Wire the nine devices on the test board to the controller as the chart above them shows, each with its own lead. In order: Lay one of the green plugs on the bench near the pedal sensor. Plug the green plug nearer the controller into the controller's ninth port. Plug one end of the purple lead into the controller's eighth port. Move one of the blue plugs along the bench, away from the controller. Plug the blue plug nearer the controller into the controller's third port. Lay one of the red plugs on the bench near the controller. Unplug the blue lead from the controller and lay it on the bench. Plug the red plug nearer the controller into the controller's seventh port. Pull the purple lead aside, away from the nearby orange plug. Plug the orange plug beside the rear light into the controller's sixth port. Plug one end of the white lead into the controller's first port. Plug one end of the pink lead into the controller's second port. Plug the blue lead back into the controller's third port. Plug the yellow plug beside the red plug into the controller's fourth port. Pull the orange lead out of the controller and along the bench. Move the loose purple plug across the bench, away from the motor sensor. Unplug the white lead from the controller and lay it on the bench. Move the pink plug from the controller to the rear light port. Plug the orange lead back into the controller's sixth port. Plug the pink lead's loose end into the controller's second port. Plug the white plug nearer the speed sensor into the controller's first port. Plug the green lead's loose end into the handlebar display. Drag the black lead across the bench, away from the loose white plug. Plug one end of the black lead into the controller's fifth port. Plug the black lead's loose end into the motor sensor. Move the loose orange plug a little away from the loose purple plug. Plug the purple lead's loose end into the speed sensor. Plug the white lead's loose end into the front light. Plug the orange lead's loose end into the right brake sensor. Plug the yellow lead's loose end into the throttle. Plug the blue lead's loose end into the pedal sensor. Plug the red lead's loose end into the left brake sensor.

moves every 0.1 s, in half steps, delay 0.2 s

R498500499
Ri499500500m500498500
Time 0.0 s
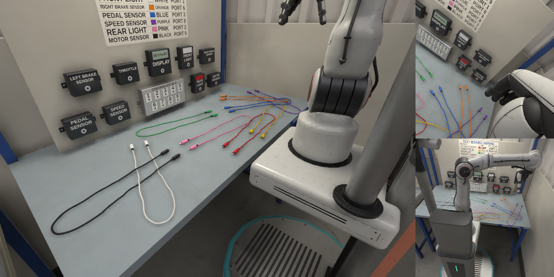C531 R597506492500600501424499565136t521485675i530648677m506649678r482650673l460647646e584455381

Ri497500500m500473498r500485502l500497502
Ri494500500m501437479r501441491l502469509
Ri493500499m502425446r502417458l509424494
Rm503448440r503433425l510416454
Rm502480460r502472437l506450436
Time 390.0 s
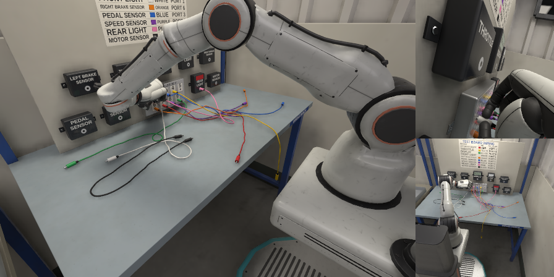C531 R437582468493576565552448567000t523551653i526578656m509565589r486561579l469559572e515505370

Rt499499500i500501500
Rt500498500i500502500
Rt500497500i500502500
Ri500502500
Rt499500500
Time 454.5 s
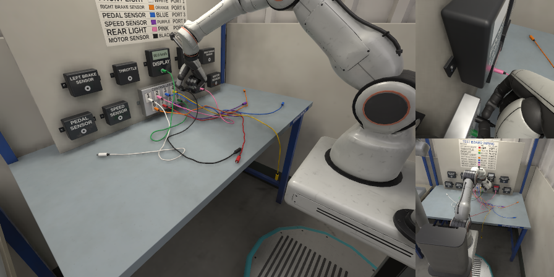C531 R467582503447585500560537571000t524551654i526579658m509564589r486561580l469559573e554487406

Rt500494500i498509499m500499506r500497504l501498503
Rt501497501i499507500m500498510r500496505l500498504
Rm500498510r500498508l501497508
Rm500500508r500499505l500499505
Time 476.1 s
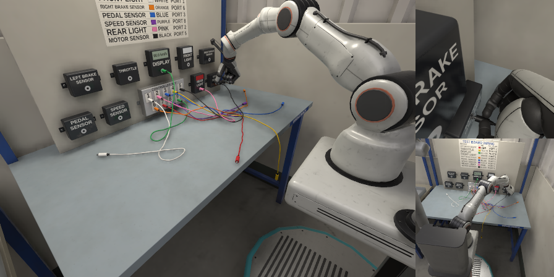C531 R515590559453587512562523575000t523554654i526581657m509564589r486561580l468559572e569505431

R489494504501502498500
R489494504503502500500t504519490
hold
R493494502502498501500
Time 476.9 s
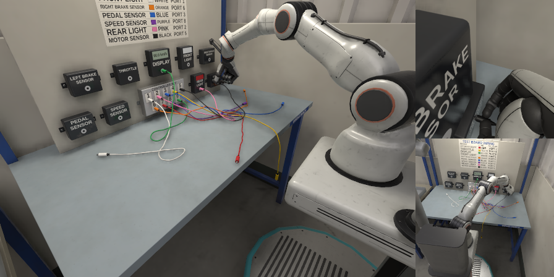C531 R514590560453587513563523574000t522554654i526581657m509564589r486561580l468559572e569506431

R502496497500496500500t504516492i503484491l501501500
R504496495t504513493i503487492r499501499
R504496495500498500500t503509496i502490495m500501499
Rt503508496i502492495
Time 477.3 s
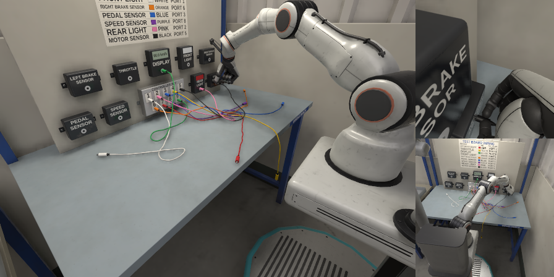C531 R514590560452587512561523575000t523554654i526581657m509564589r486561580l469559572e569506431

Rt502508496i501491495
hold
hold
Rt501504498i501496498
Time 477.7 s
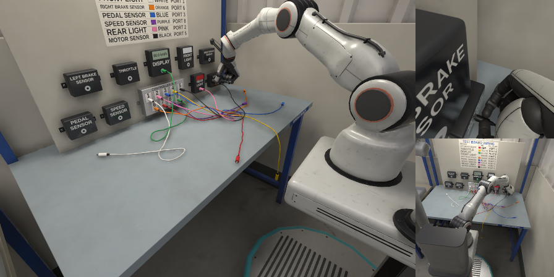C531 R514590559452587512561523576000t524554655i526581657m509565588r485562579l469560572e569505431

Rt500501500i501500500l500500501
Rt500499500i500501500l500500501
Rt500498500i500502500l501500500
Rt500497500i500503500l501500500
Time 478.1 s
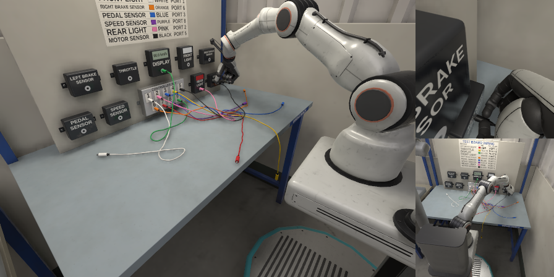C531 R515590559452587512561523576000t524554655i526581657m509565588r485562579l468560572e570505431

Rt500497500i500503500
Rt500494500i499505500m500498506r500498505l501497503
Rm500499508l501498504
Rm500499508r501497509l501497508
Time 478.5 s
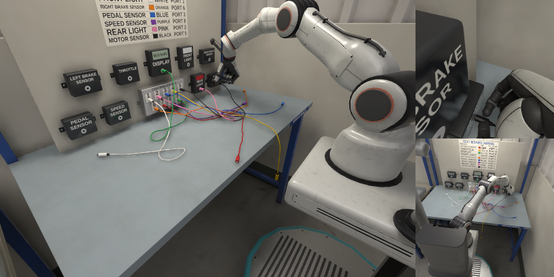C531 R515590559452587512561523576003t524550655i526585657m509564589r485561579l468560572e570505431

Rt501499500m500500509r500499506l501499505
Rm500499508r500501505
Rm500498505r500500503l501500502
R506486495m499500503r500500503l500500502
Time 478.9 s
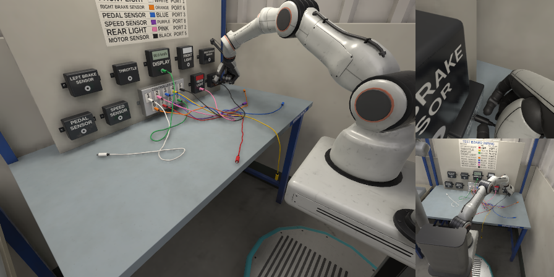C531 R515590559452587512561523576008t524546655i525588657m509563601r486558589l469556580e570505431

R516466492l500500502
R537442490504506498500r500499502l500500503
R565430486506520495500m500500501l501500502
R584436485509534492500t500497500i500502499r500499501
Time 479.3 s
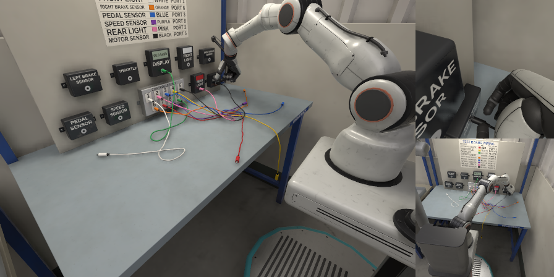C531 R517586559452587513561523576008t525546655i525588657m508562605r486559592l469556582e571502430

R590460487511546488500
R586492489512552487500
R585514493516558485500
R577534497516556485500i499500500
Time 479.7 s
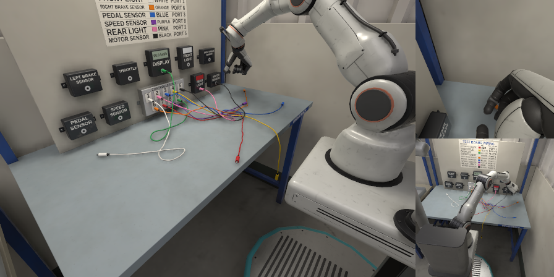C531 R538575557466588534584512553011t525543655i525590656m509562606r486557593l470556584e574489422

R566554502512548487500
R546560505507532490500
R524554505504516495500
R505534504
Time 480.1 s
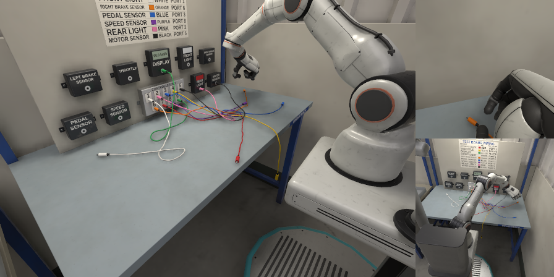C531 R552583558486586549597502525012t525543655i525590656m509562606r486557593l470556584e571494424

R500514500501502498500
R501502498
hold
hold
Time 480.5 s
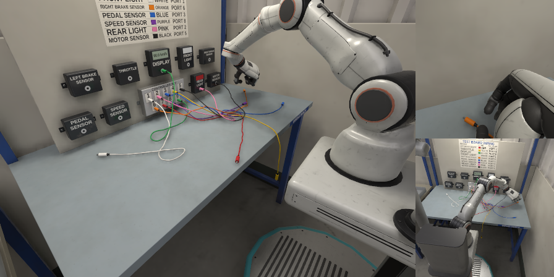C531 R554590559489586551598500521012t525543655i525590656m509562606r486557593l470556584e570499428

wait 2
R499496494
hold
R500496497
hold
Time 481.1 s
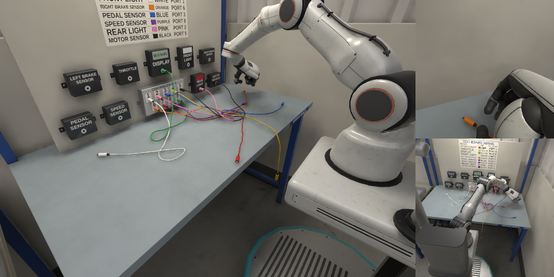C531 R554590559489586551598500521012t525543655i525590656m509562606r486557593l470556584e570499428

hold
R504512508
R507524520500502500500
R509532524
R508530523500502500500
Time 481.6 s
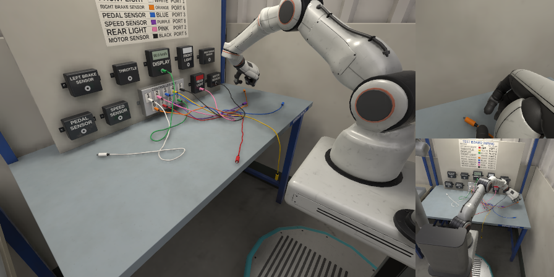C531 R554591560490586550598500520012t525543655i525590656m509562606r486557593l470556584e570500428

R509528522
R508528523
R508530523502502501500
R507528520
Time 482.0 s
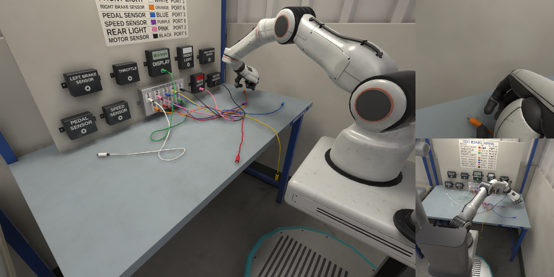C531 R556598566490586550598500519012t525543655i525590656m509562606r486557593l470556584e569510433

R506524512
R505518504
R501514498
R501510498
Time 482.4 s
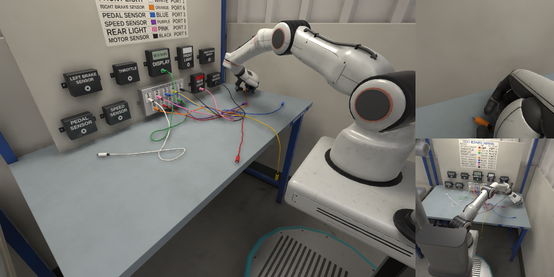C531 R557605570491586550598500518012t525543655i525590656m509562606r486557593l470556584e569519437

R500506497
R501502498
hold
hold
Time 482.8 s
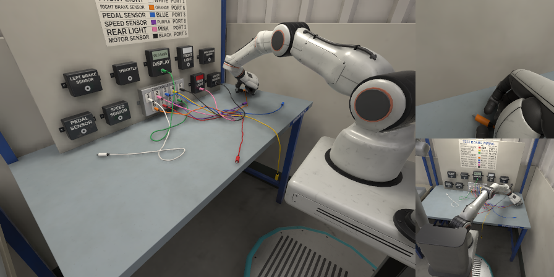C531 R558607570490586551598500518011t525543654i525590656m509562606r486557593l470556584e569520437

Rt499502500i500498500
R500502497t499505500i500495500
hold
Ri501495500
Rt500502500i501495500
hold
Rt499502500i500495500
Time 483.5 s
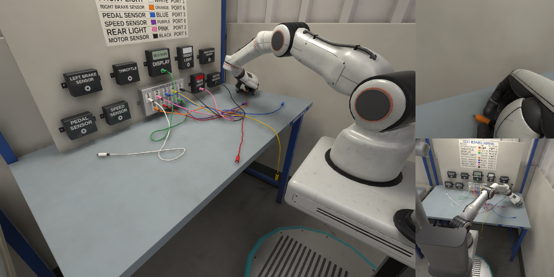C531 R557607570490586551598500518005t525548654i525586656m509562605r486557593l470556584e569520437

Rt499503500i500495500
Ri500495500
Rt500502499i501497498
Rt501509495i502491494m500500496r500500497l500500498
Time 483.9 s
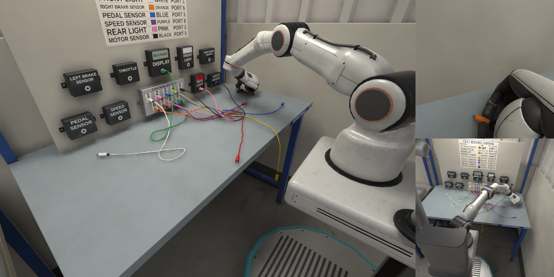C531 R557607570490586551598500518000t525550654i526581657m509562605r486557593l470556584e569520437

Rt502516492i503485490m500499495r500500496l501500496
Rt502517492i503484490m500500495r500500496l501501496
R501498498t502518493i503483491m500500495r500500496l501501496
Rm500500496r500500496l501501497
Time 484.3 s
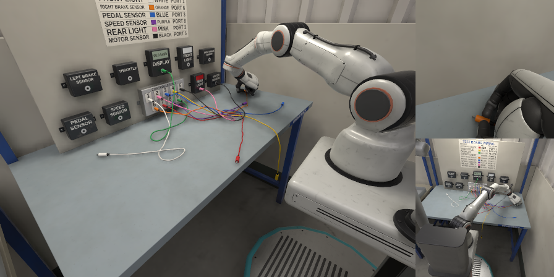C531 R558608570490586550598500518000t525552653i526578655m509561602r486557591l470556582e569520437

Rm500500496r500501496l500501497
Rt502517491i500482489m500500496r500501496l500501497
Rm500500496r500501496l500501497
Rt503517491m500500496r500501496l500501497
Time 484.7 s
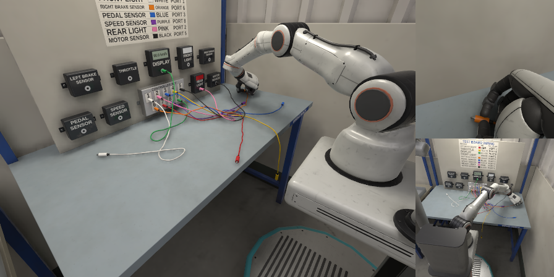C531 R558607570490586550598500518000t525552654i530578657m509561596r486558586l470557577e569520437

hold
Rm500502497r499502498l500501498
R501496496
R500476490
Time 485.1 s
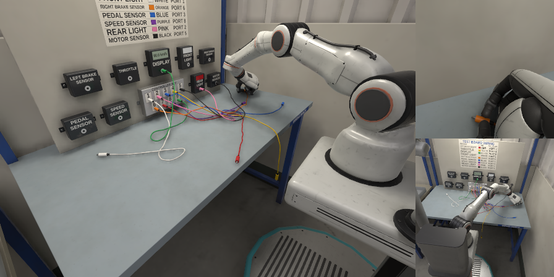C531 R558607570490586550598500518000t524552654i527578656m509562591r486559581l469559573e569520437

R498450486t504516492i502485491m500501499r500502499
R498414479t503513494i501488493
R499394474500496500500t504515493i503486492
R501386478498490499500t503513494i502488493
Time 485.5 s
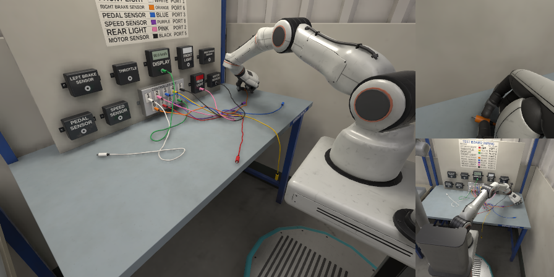C531 R557602569490586551598500518000t524552654i527578656m509564589r486561580l469560572e570515436

R501384486498484499500t503515493i502486492
R503386500498476499500t503517491i501484490
R502392517500470500500t504518491i504483490
R502414541500472500500t504520490i501481489
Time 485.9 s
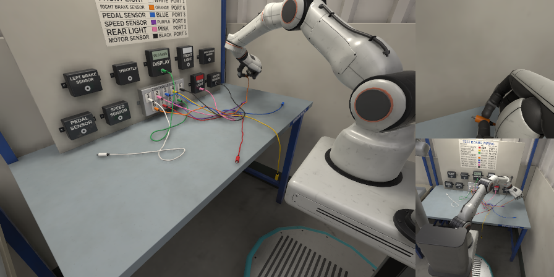C531 R557579565487586550597500525000t524552654i526578656m509564589r486562579l469560572e573498428

R499444554499478502500
R499472552499486502500
R499486539
R498494526
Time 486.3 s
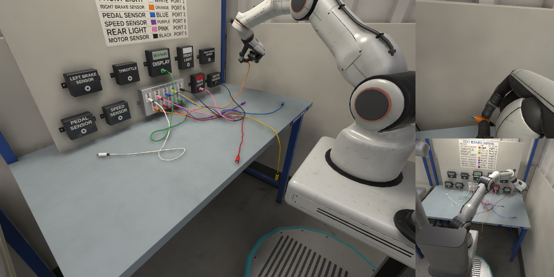C531 R556561572478586546590500544000t525552654i526578657m509564588r486562579l469560572e577495428

R499496514
R501496506
R500496500t504518491i503484490
R500498497503500500500t504513494i503488493m500500499r499500499l500500499
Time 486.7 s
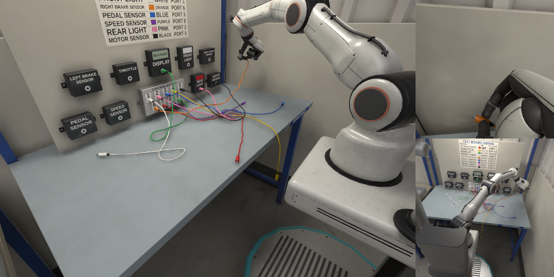C531 R556559579476586545589500546000t525552654i526578657m509564588r486562579l469560572e577503433

Rt502509496i498491495r499501498
Ri495490494r500500499
Ri499491495m500500501l501500500
Ri501492496l501500501
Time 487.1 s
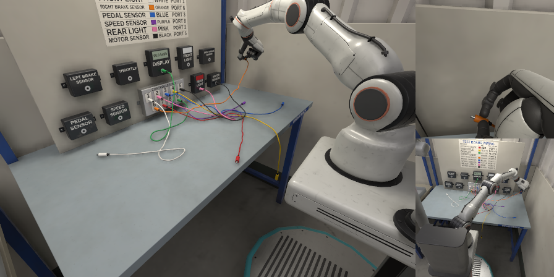C531 R556559579476586546589500546000t525552655i529578657m509564588r485562579l468560571e577502432

hold
hold
hold
hold
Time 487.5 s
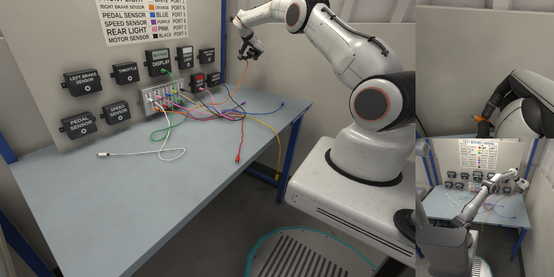C531 R556559579476586546589500546000t525552655i526578657m509564589r486561579l469560572e577502432

hold
R502508507
R505528516
R508568519500504500500t503510495i502491495
R510600517500506500500t503512494i502489494
R508616509502508501500t503510495i502491495
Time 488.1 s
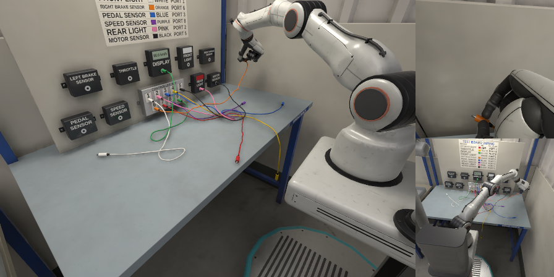C531 R557564582477586546589500546000t525552655i526578657m509564589r486561579l469560572e577506434

R508616503502508501500t503512494i502489494
R504604498t503514493i503487493
R504592495502502501500i502488493
R502568494i502487493
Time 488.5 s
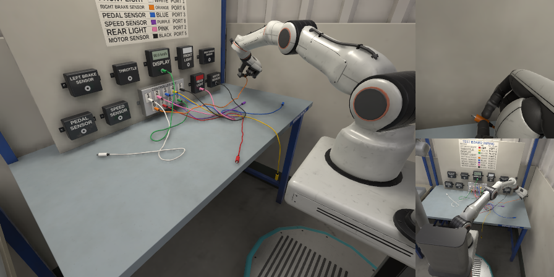C531 R559590584479586546591500541000t526552655i526578657m509564589r486561579l469560572e576519439

R501548496t503516492i502485492
R500526497t504518490i504484490
R501516496t504518491i503484491
R502508497t503513494i502489494m500500499l500500499
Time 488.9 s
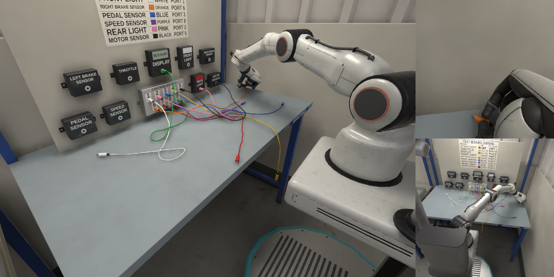C531 R559604584479586547591500541000t525552655i526578657m509564589r486561579l469560572e575525441

R501504498t503509495i502492496
Rl501500500
R500498497
Rm500500501l501500501
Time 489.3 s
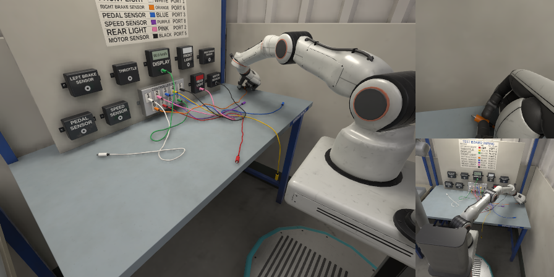C531 R559606584479586547591500540000t526552655i526578657m509564588r486561578l468560571e575527441

hold
hold
hold
hold
hold
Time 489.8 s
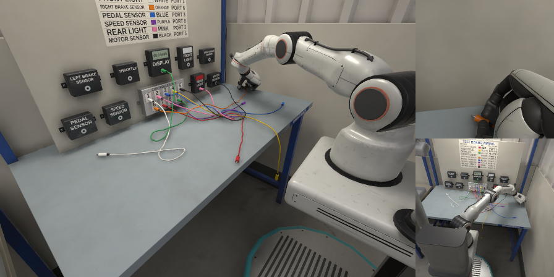C531 R559606584479586547591500540000t526552654i527578657m509564589r486561579l469560572e575527441

R500500497
R500502497t501507497i500494497
R500502497t500502499i500498499
Rt500499500i500501500
Rt500498500
Rt500498500i500502500
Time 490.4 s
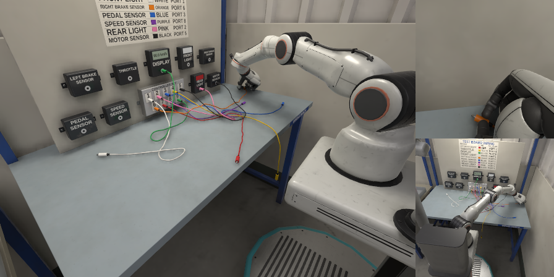C531 R559606584479586547591500541000t526552654i526578657m509564589r486561579l469560572e575527441

Rt500497500i500503500
Rt500494501i500508500m500499503r500499502l500499502
Rt499490500i499511499m500499508l501496504
Rt498493500i498510499m500499508r500499506l501498505
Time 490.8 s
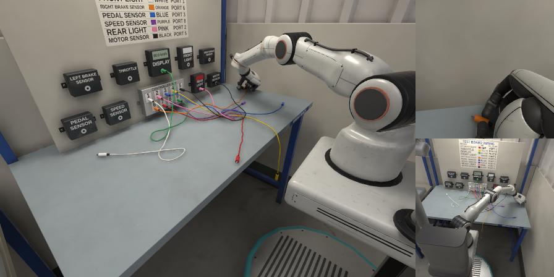C531 R559607584479586547591500540002t526549654i526581657m509564589r486561579l469560572e575528441

Ri498505500m500500509r500495507l501498508
R502494497i499500500m500499508r500497509l501499507
R501476496m500499507r500499507l501499505
R499454494500502500500t500501500m500500503r500501505
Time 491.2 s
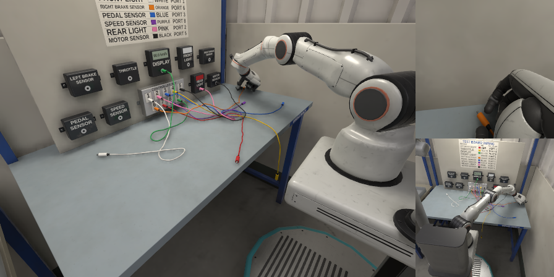C531 R559607584479586547591500540015t525541654i525592656m509563598r486558585l469557578e575528441

R496424482500508500500t500503500i500499500m500500502r500500503l501500502
R491412461500518500500t500502500
R483422432500532500500l500500501
R479450407498542499500
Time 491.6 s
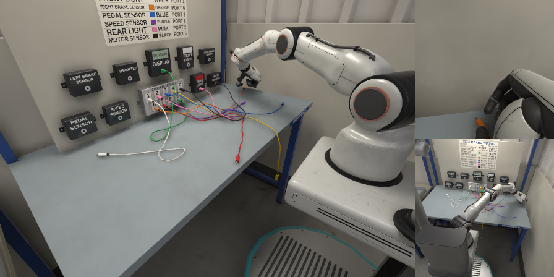C531 R559598582480586548592501538014t524541654i524591656m509562605r486557593l470555583e575521439

R476476398498546499500
R476488395498546499500
R474496391497546498500
R475500389497546498500
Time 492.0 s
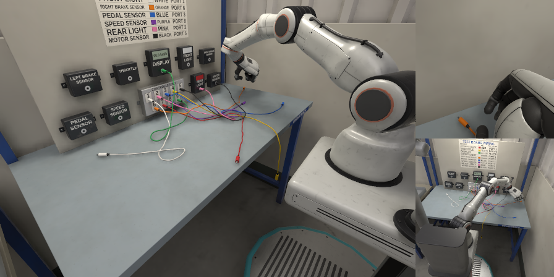C531 R555586565493585552599501511012t524542655i524591656m509562605r486557594l470555584e568509432

R477506391497546498500
R475510392498544499500
R476518395498546499500
R478528399497544498500
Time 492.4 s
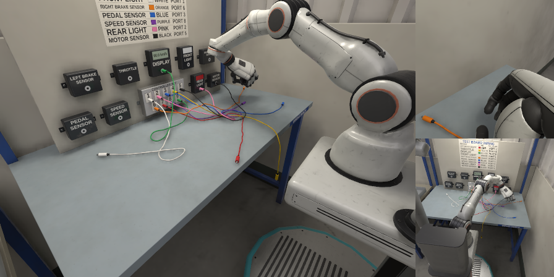C531 R551586542511585551597501478012t524542655i524591656m509562605r486557594l470555584e561505427

R482544417496536499500
R490558440497528500500
R495556466497516500500
R500542487
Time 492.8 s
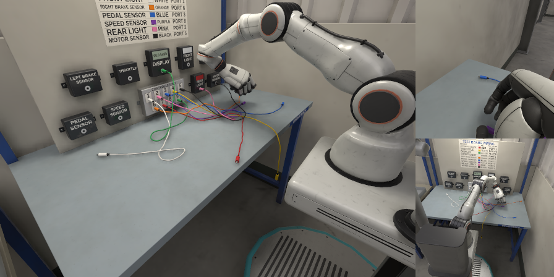C531 R546592521526585545586501450012t524542655i524591656m509562605r486557594l470555584e555508424

R502522497
hold
hold
hold
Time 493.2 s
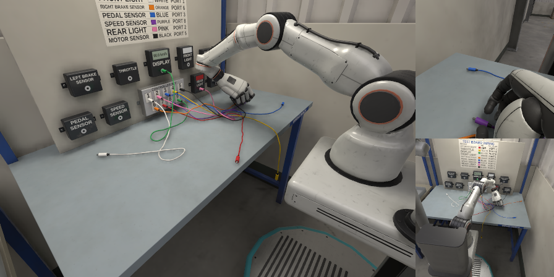C531 R546602517529586543583500444012t524542655i524591656m509562605r486557594l470555584e554513426

R508508496500492500500
R515518494500486500500
R513522492500488500500
R506516495
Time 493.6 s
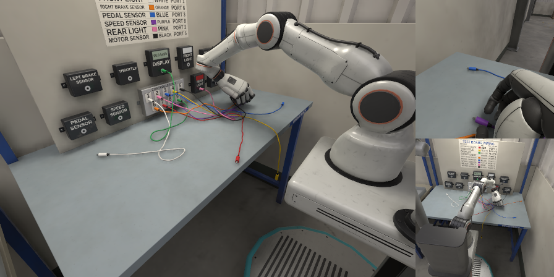C531 R546602517528586543584500446013t524542655i524591656m509562605r486557594l470555584e554512425

R502512497
R501510498
R501508498
hold
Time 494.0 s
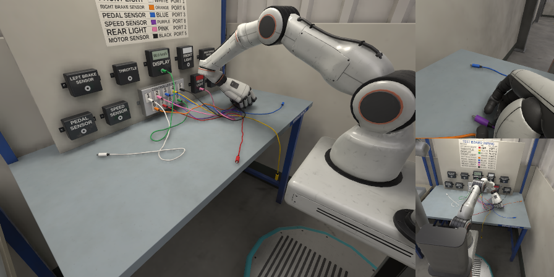C531 R548607516526586544587500450013t524542655i524591656m509562605r486557594l470555584e554509424

hold
R504506498t499500501
Rt499501501i500497500
Rt499503501i500495501
Rt499504500
R504508498i501495500
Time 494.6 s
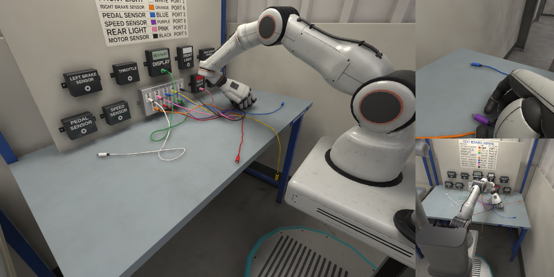C531 R547607516525586545587500450012t525543654i525591656m509562605r486557594l470555584e554510424

Rt499503500i501495500
Ri501495500
Rt499497501i500495500
R504506498i500495500
